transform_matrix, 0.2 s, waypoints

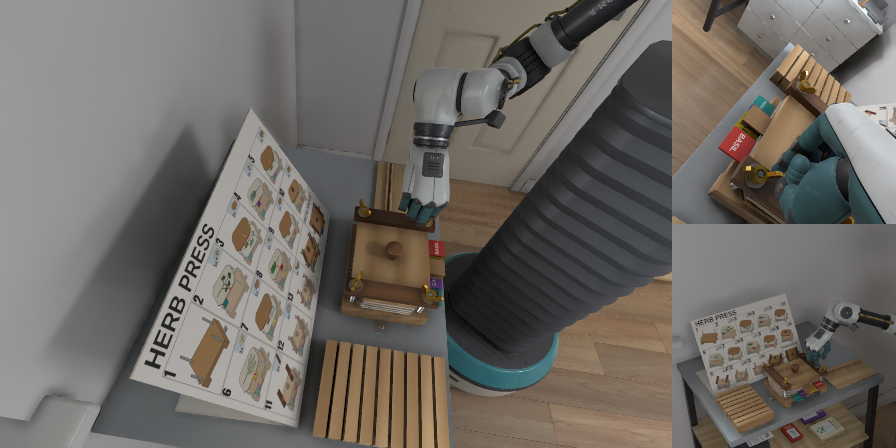R 427 -270 119, 0 1 -100, 75 67 1, 0, tips 21 44 80, 16 53 126, 7 44 74, -10 41 66, -22 39 60. Base. Camera 841 -142 608, -46 -37 -80, -70 71 8
matrix: -0.667 0.745 0.005 0.427 0.745 0.667 0.007 -0.270 0.002 0.009 -1.000 0.119; gripper: 0.000; thumb: 0.021 0.044 0.080; index: 0.016 0.053 0.126; middle: 0.007 0.044 0.074; ring: -0.010 0.041 0.066; little: -0.022 0.039 0.060
base: 0.000 0.000 0.000

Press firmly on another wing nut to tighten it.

matrix: -0.668 0.744 -0.004 0.425 0.744 0.668 -0.008 -0.277 -0.004 -0.008 -1.000 0.117; index: 0.021 0.030 0.116; middle: 0.007 0.043 0.075; ring: -0.010 0.040 0.067
base: 0.000 0.000 -0.001
